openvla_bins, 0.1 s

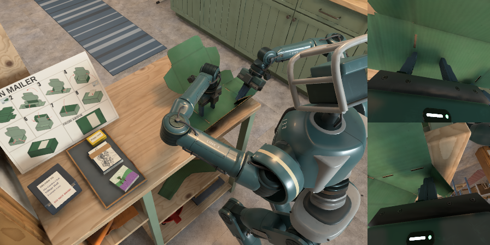R 243 -107 1221, -47 80 37, 64 60 -48, 0. L 101 -56 1202, 1 63 78, 75 -52 41, 57. Base. Camera 1761, -2 -63 -77

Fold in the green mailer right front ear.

129 123 130 128 128 128 11 128 128 128 128 128 128 132 128 128 128
